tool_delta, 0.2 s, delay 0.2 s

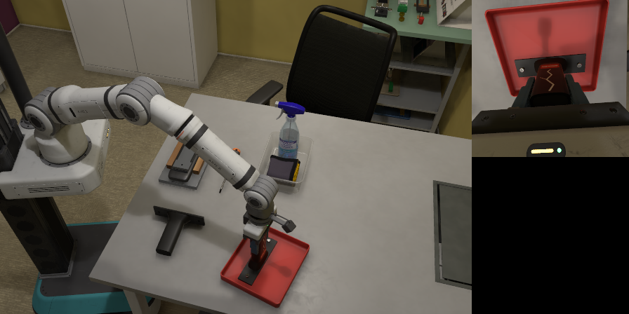R 51 1097 720, 1 100 0, -49 0 -87, 49. Base. Camera 1199, -1 72 69, 100 1 0

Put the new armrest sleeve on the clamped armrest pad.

R500500502500500500521
